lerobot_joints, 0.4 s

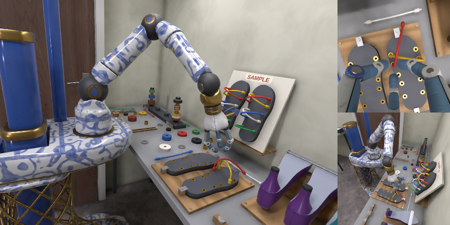R joints 4 37 -52 109 62 43 42, 458 -324 135, 33 -10 -94, -65 -74 -15, 21, tips 0 -18 147, 16 9 147, -16 9 147. Torso joints 534. Base. Camera -55 -769 451, 50 82 -29, 86 -49 9
{"j1.pos": 3.7, "j2.pos": 37.3, "j3.pos": -51.6, "j4.pos": 109.4, "j5.pos": 62.0, "j6.pos": 43.2, "j7.pos": 41.7, "grip.pos": 15, "thumb_x.pos": 0.0, "thumb_y.pos": -18.3, "thumb_z.pos": 147.1, "index_x.pos": 15.7, "index_y.pos": 9.0, "index_z.pos": 146.6, "middle_x.pos": -16.1, "middle_y.pos": 9.4, "middle_z.pos": 146.7, "t1.pos": 533.9, "forward.pos": 0.0, "left.pos": 0.0, "turn_left.pos": 0.0}

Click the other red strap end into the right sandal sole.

{"j1.pos": 4.8, "j2.pos": 38.1, "j3.pos": -52.0, "j4.pos": 110.0, "j5.pos": 70.0, "j6.pos": 44.2, "j7.pos": 61.4, "grip.pos": 14, "thumb_x.pos": 0.0, "thumb_y.pos": -18.1, "thumb_z.pos": 147.1, "index_x.pos": 15.7, "index_y.pos": 8.9, "index_z.pos": 146.7, "middle_x.pos": -15.9, "middle_y.pos": 9.4, "middle_z.pos": 146.8, "t1.pos": 533.9, "forward.pos": -0.1, "left.pos": 0.1, "turn_left.pos": 0.0}
